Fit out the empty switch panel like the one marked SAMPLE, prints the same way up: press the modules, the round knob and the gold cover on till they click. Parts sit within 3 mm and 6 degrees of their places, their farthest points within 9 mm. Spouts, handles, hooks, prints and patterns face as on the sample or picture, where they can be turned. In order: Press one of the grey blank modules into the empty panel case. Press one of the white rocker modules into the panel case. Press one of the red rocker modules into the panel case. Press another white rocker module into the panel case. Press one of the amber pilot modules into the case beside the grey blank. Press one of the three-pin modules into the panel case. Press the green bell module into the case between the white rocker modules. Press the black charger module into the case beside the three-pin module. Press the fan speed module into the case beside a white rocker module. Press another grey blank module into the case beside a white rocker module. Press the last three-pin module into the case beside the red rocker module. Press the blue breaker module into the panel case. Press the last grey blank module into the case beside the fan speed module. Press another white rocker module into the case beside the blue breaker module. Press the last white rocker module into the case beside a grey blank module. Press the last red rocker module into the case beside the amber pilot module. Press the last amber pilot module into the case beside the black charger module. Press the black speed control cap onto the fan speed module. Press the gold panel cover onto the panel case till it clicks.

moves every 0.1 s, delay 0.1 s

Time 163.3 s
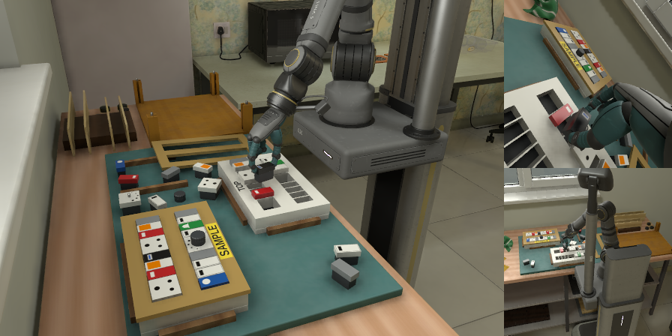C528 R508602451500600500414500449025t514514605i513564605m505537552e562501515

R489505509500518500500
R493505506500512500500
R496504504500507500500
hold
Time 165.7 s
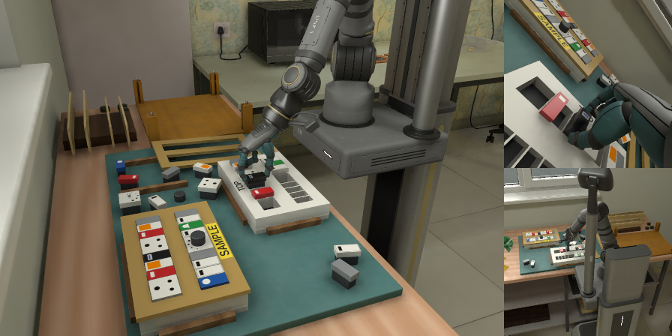C528 R505609454501600501406501465025t513514605i513564605m505537552e560504506

R499507501t503535488i504467487
R499509501i504466487
R499511501t503536487i504465486
R499513500
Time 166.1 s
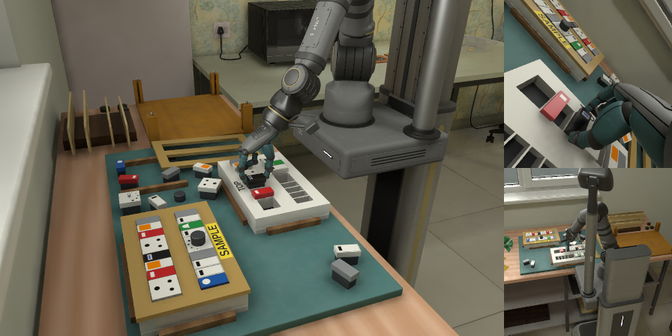C528 R505611454501600502406501465023t514514605i513563605m505537553e560504505

R500512500m500500499
R500513501
R499513501
R499513501
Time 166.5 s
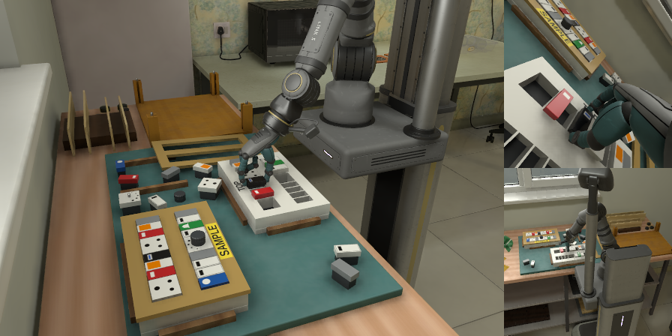C528 R505613454500600501406501465023t514514604i512563605m505537552e560505502

hold
R499508500
R499504500
R499500500
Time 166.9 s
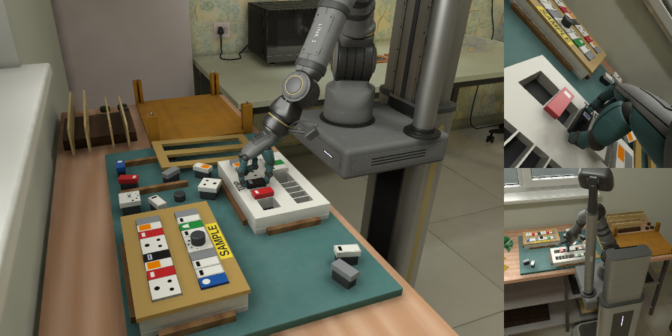C528 R505613454500600501406500465024t514514604i512563605m505537552e560505502

R499499500
hold
hold
hold
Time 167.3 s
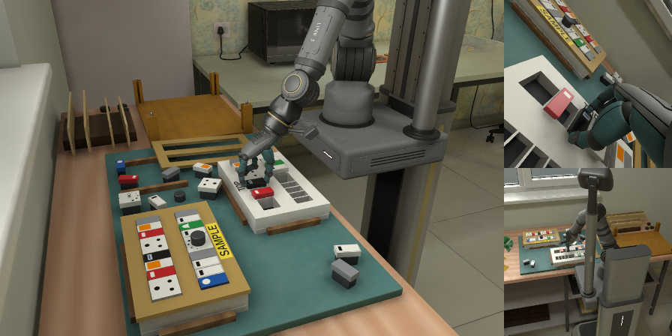C528 R505613454501600502406501465024t514514604i512563605m505537552e560505503

hold
Rt501519496i503482496
Rt499500500i500499500
Rt500499500i500501500
Rt500499500i500501500
R500499501t500499500i500501500
Rt500498500i500502500
Rt500492500i501508500m500499504
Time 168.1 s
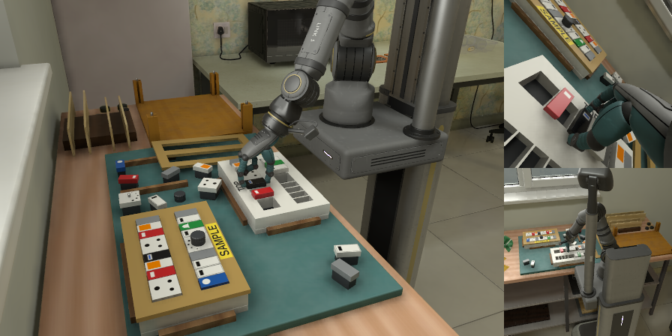C528 R505613454501600502406501465028t513511605i511565605m505537552e560505503

Rt500494500i501509500m500499505
R499500500t500497500i501505500m500500505
Rt499501500i501500500m500500505
Rm500500505
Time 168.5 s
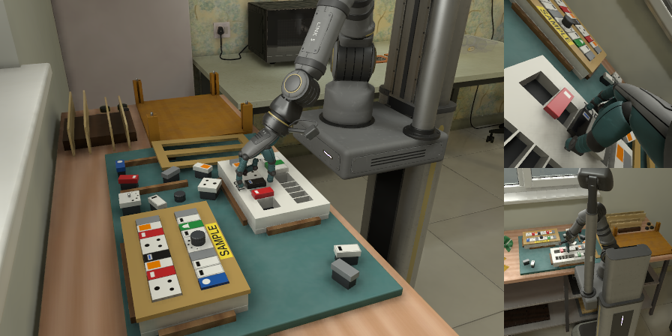C528 R505613454501600502406501465037t513506605i512573605m505537557e560505503

hold
Rt500501500i500499500
R499499501m500500501
R499497501
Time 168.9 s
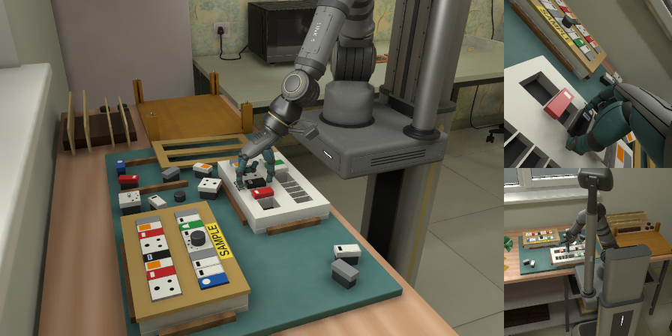C528 R505613454501600502406501465034t513507605i513571605m505536562e560505503

R499492501
R497488501
R493484500
R480485498500501500500
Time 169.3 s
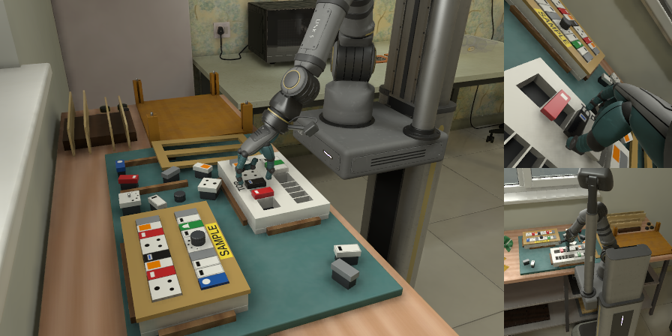C528 R504610454501600502406501465034t513507605i513571605m505536562e560504506

R461488496
R443492494
R432496493500501500500
R426498492
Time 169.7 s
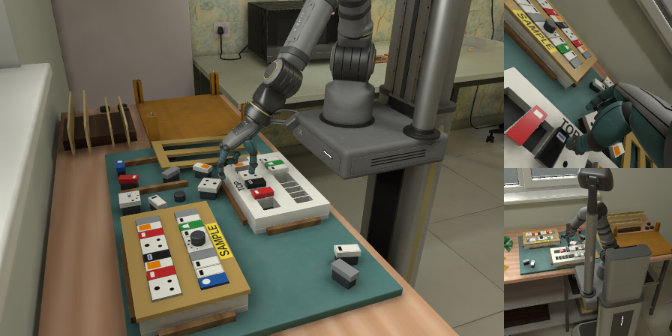C528 R490607452501600502406501466034t513507605i513571605m505536562e554506503

R425499493499501501500
R425499493499501501500
R425499493499501501500
R426500493
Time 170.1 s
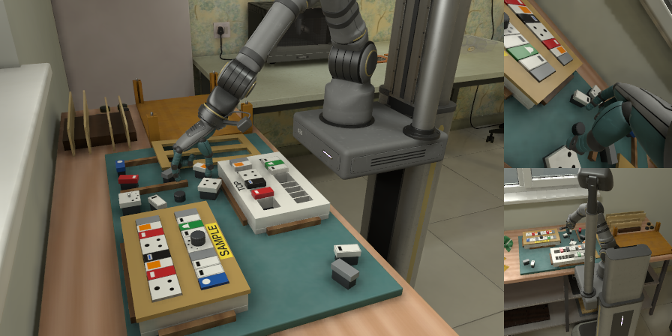C528 R463607448500600502405501468034t513507605i513571605m505536562e539513500

R426501493499501501500
R434504494499501501500
R445507495
R462509496
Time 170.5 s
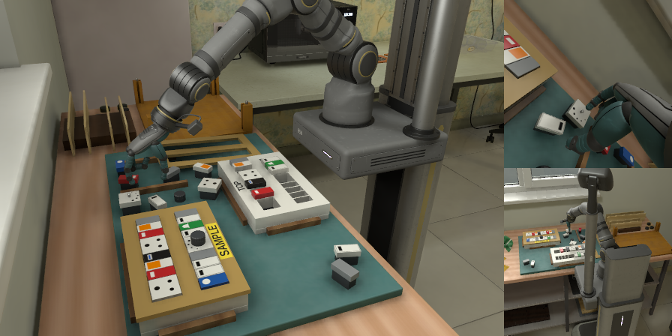C528 R444608446500600501405501469034t513507605i513571605m505536562e524525499

R477508498
R489506499
hold
hold
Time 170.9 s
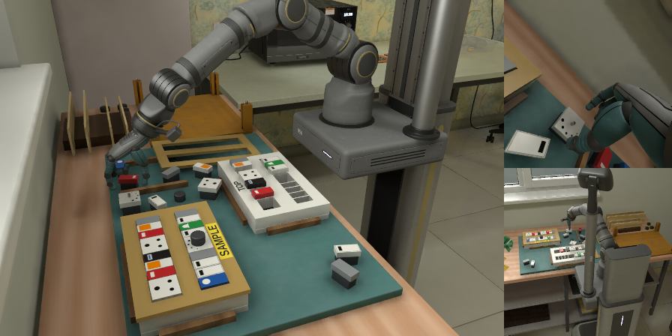C528 R438610445500600501405500469034t513507605i513571605m505536562e520531499

hold
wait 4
R501500500
hold
hold
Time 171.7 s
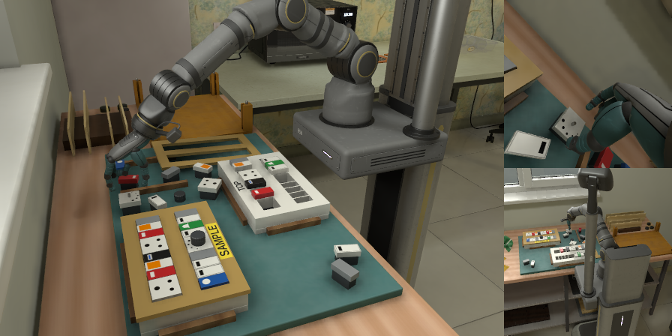C528 R439610445500600501405500468034t513507605i513571605m505536562e520531498

hold
R499501500
R498503500499500499500
R499507500
R499510501
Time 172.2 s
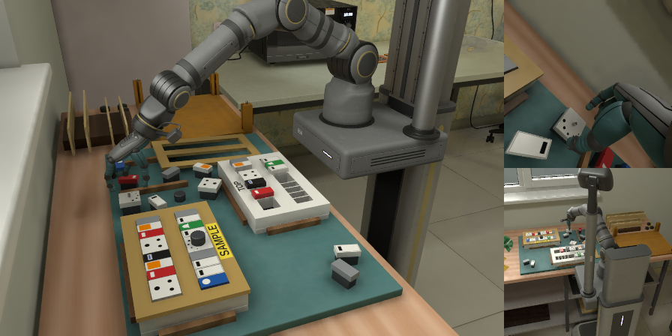C528 R439611445500600500405500468034t513507605i513571605m505536562e520531498

R500513500
R500515500
R500513501
R500511501
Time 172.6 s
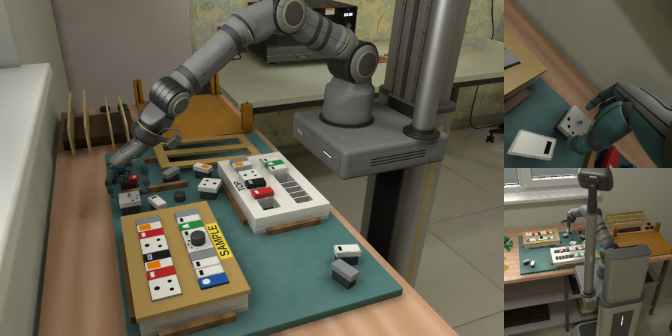C528 R439615445501600500405501468034t513507605i513571605m505536562e519533497

hold
hold
hold
hold
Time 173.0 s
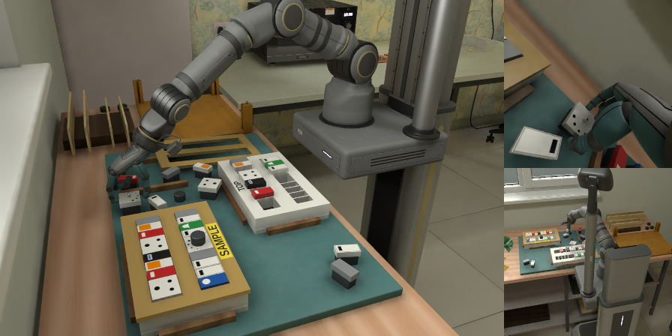C528 R439617445501600500405500468034t513507605i513571605m505536562e519534497

Rt500504500i500495500
hold
Rt500504500i500495500
Rt500504500i500495500
Rt500504500i500495500
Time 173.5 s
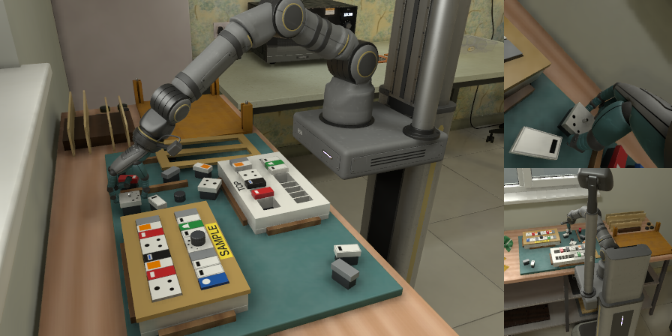C528 R439617445501600500405500468027t513511605i513566605m505536562e519534497

Rt500504500i500498500
Ri500496499
Rt500510499i501490499m500500498
Rt501515497i502485497m500500497
hold
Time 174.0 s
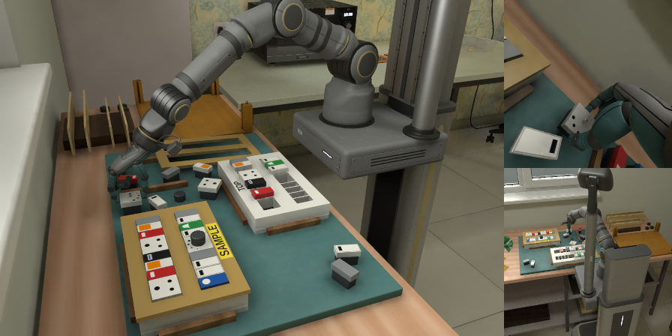C528 R439617445501600500405500468025t513513605i513564605m505536561e519534497

R500497501t501516497i501484497m500500497
R500492501m500500497
R500483501
R500472501500499500500m500500497
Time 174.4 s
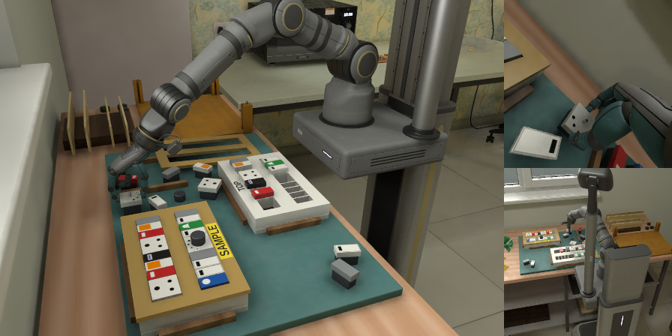C528 R439616445500600500405500468024t513513604i512564605m505537557e519533498

R502467501500494500500
R504467502500487500500
R509474502500480500500m500500498
R514480504500476500500
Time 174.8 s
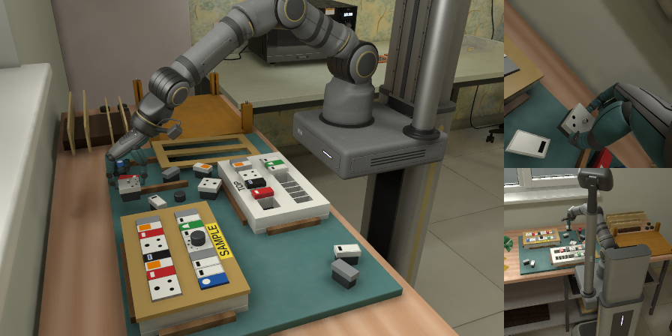C528 R439607445500600500408500461024t513513604i512563605m506537555e520528503

R519486504500474500500
R522490505500474500500
R524493505500474500500m500501499e493495538
R524495506500474500500e492498538
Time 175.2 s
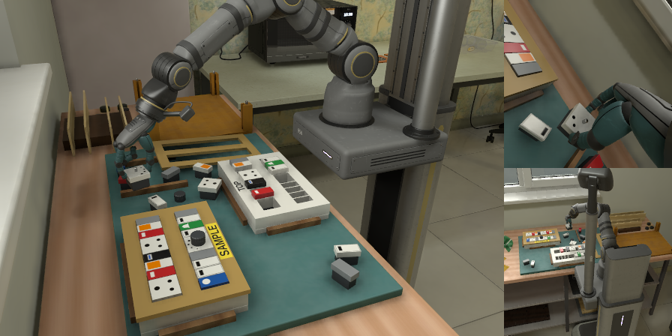C528 R445602447500600500422500437024t513513604i512563605m506537553e518524513

R524497506500473500500e492502537
R524498506500473499500
R524498505500473499500
R524499505499474499500
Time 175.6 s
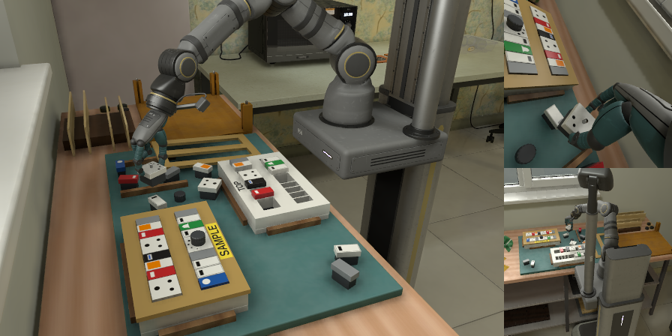C528 R453601448500600501444500417025t513513604i512563605m505538553e516525525

R524499506499474500500
R525500506500474500500
R524499506500474500500
R525500505500474499500
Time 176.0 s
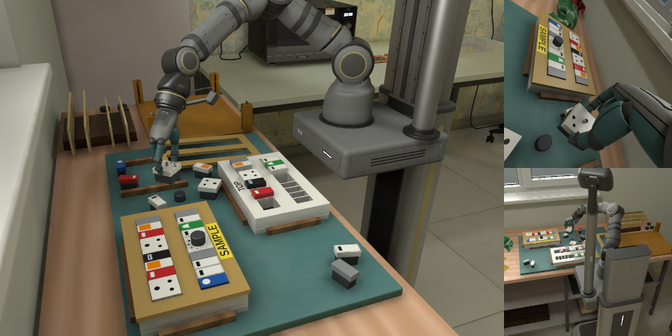C528 R461601450499600500470500405025t513513604i512563605m505538553e514528533

R524500505500474499500
R524500505500474499500
R524500505500474500500
R525500506500474500500
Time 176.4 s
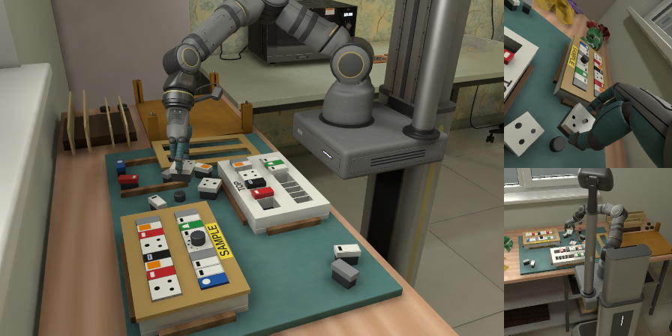C528 R470601452500600500502500400025t513513604i512563605m505538553e512532538

R525499506500473500500t500516497i503484497
R525500506500473500500
R524500505500474499500
R525500505500474499500
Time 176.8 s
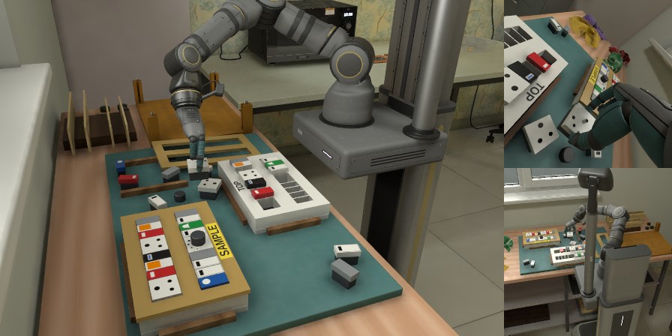C528 R477601453499600500527500404025t512513604i514564605m505538553e510536540

R524499505500474499500
R525499505500474500500
R524500505500474500500
R525500505500474500500e495509498
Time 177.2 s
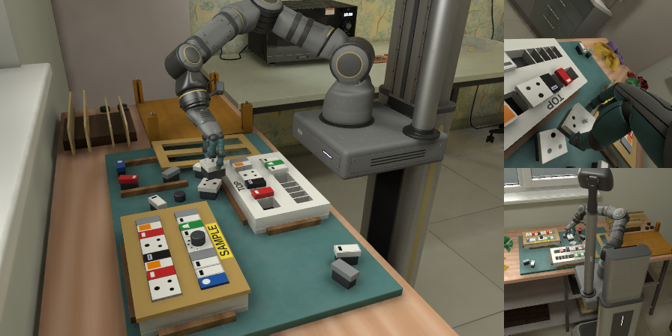C528 R484601455499600500554500416025t512514604i514564605m505538553e509538540

R524500505501474500500
R525499506501474500500
R524499506501474500500
R524499506500474499500
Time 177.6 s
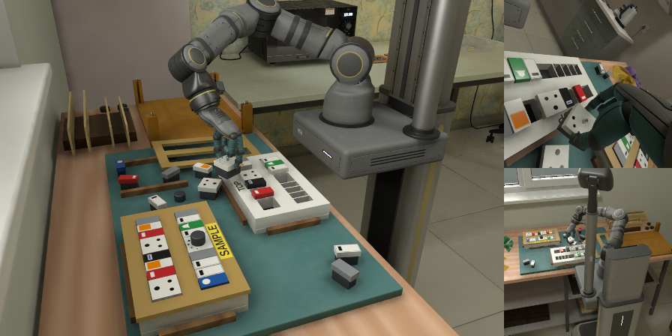C528 R493601457499600500578501437025t512514604i514564605m505538553e508540539

R524500505500474499500t503516498i501484497
R525500505500474499500
R525500505500474500500
R525499505500474500500
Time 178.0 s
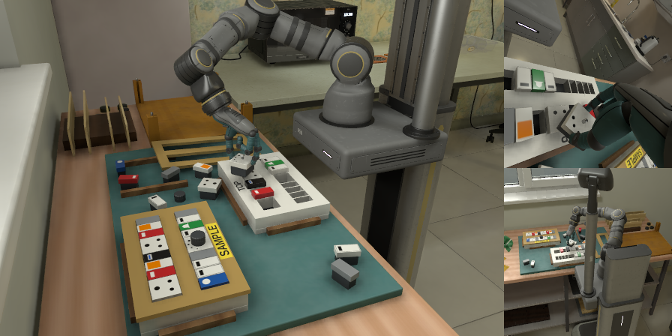C528 R500601459500600500591500459025t513513605i514564606m505538553e507541536

R525499505500474500500
R524500505501474500500
R524500506501473500500
R524501505501474500500
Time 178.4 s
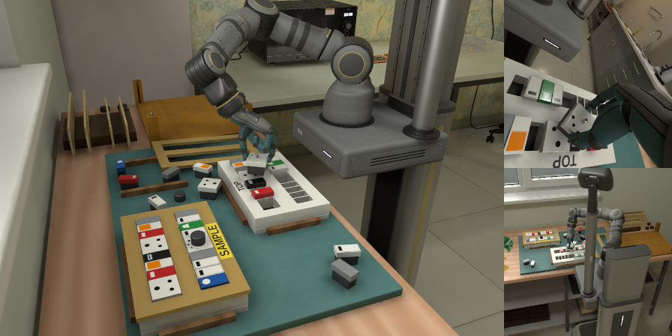C528 R508601460499600500599501487025t513513605i513564606m505538553e507541533

R524501506500474500500e498504490
R524502505500474500500
R522503505500476499500
R520504504500478499500
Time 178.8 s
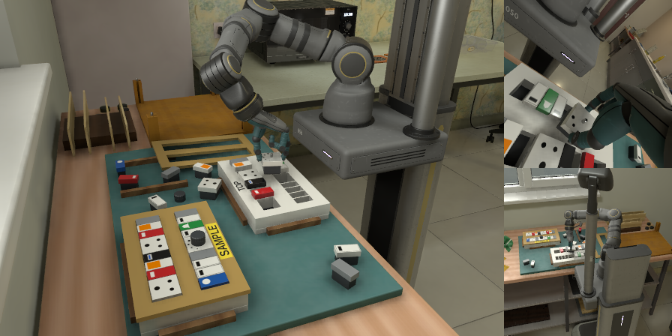C528 R516602462499600500599501516025t513513605i513564606m505538553e506542530

R515505503500483499500
R509505502500489500500
R504504502
hold
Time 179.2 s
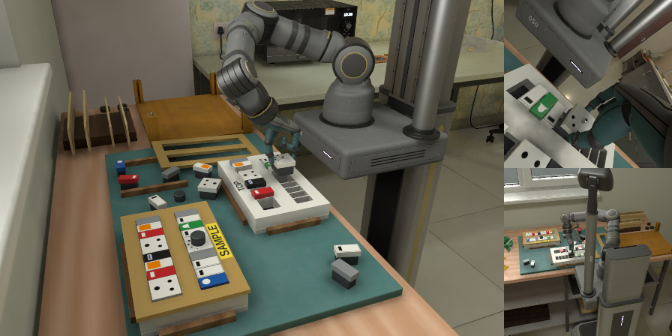C528 R521604463500600500594500534025t513513605i513564606m505538553e506542527

hold
hold
R501501500500500499500
R502503501499500498500
R502505501
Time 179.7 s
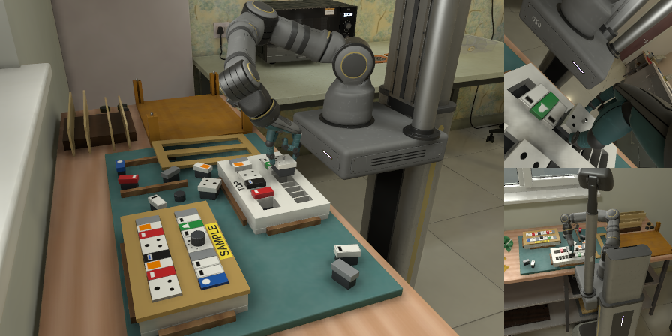C528 R521604463500600500594500534025t513513605i513564606m505538553e506543527

R501506501
R500508500
R500509500
R500509500
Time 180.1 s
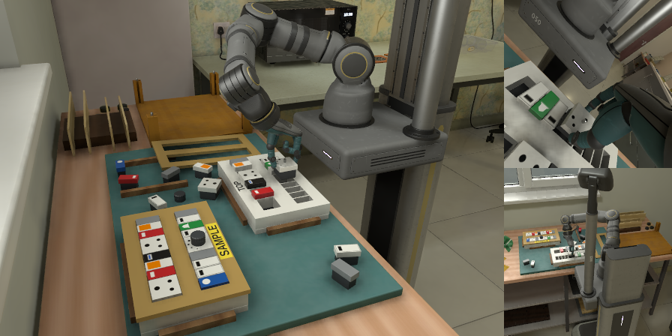C528 R522607463501600499594499534025t513513605i513564606m505538553e505544527

R500508501
hold
R500503501
hold
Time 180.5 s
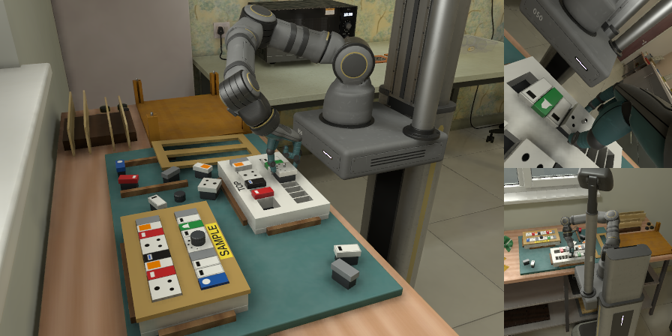C528 R522609463501600499594499534025t513513605i513563606m505538553e505545527

hold
hold
R500501500t502525493i502476493m500500501
R500503500t504535488i504467487
R500506500t503536488
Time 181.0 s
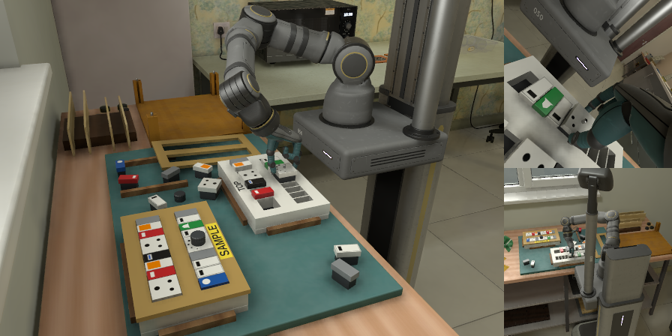C528 R522609463501600499594499534024t513513605i513563605m505538553e505545527

R500508501t503537487i505465486
R501509501m500500499
R501509501
hold
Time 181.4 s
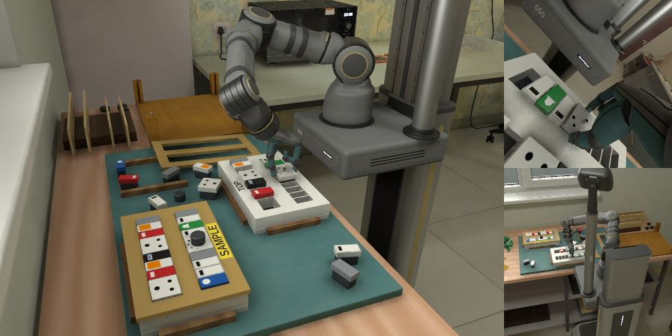C528 R522612463501600499594499534024t513514605i514563605m505538553e505546527

R500503501
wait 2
Rt501520496i501481495
R500500500t500499500i500499500
Ri500501500
R500500500t500499500i501502500
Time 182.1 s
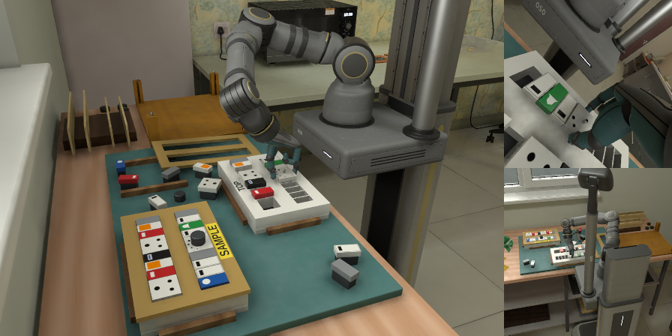C528 R522613463501600499594499534026t513512605i513563605m505538553e505546527

Rt500499500i500502500
R500499501t500498500i500502500
R500496501t500495499i500506500m500499504
R500493501t500496500i500504500m500499506
R500490500t500499500m500498506
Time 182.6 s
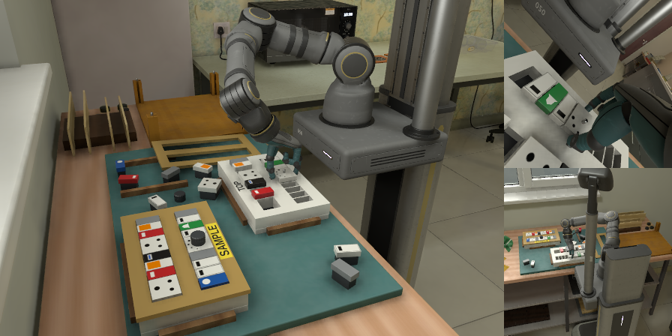C528 R522612463501600499594499534032t513508604i514568606m506537554e505546527

R500489500t499501500i499500500m500500505
R499491500t500502500m500500504
Rt500502500m500501503
hold
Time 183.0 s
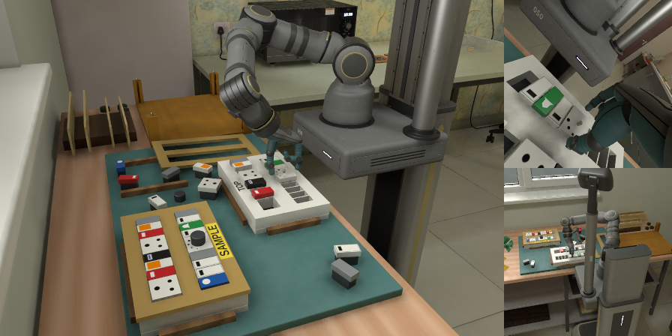C528 R522609463501600499594499534032t513508605i513569605m505536561e505545527

hold
hold
R499500500501499501500t500505500i500495500
Rt500511500i500489500
Rt500512500i500488500
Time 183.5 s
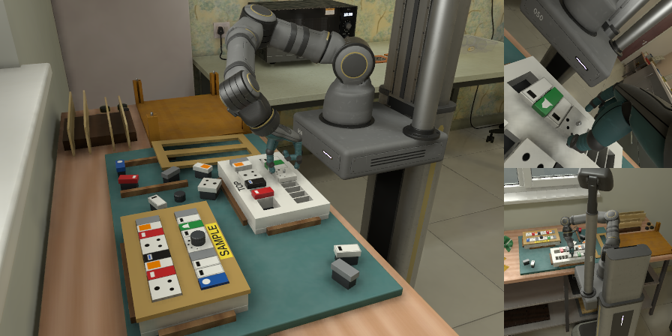C528 R521609463501600500594499535025t513513605i513565606m505537562e505544527

Rt500511500i500494500
R499502501t500504500i500495500
R500504501t500503500
R500508501t500505498i501491498
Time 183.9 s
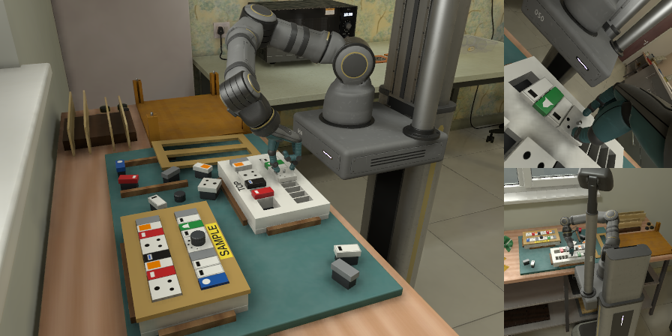C528 R521610463500600500594500535012t513522605i513557606m506537562e505545526

R500512501t500502500i500498500
R499513500i500499500
R498515500t500502500i500497500
Rt500507498i501493498m500500498
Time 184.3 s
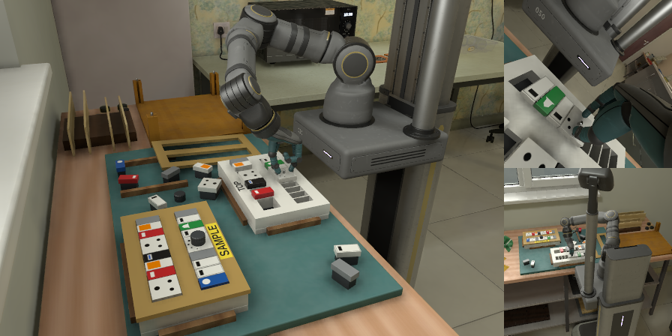C528 R522610463500600500594500535010t513523604i513555605m506537562e505545526

R499513500t500509497i501490497m500500497
R498507500t500508498i501492498
R498501500t501510498i502490498m500500497
R497499500t501513497i502487496
